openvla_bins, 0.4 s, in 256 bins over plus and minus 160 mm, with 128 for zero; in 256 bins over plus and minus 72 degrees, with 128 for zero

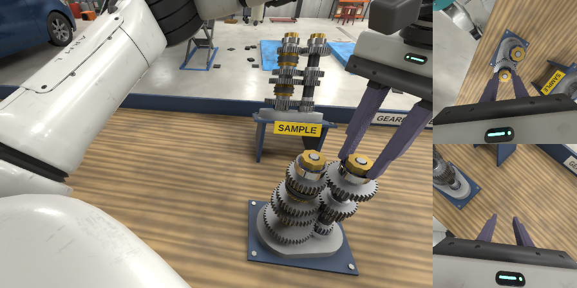R 470 107 356, -20 42 89, 90 -28 33, 46. L 217 24 312, 0 76 65, -49 -56 66, 35. Base. Head 40 40. Camera 457, 0 -76 -64

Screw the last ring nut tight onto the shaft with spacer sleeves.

128 128 128 128 128 128 91 128 128 128 128 153 149 49 128 128 128 128 128
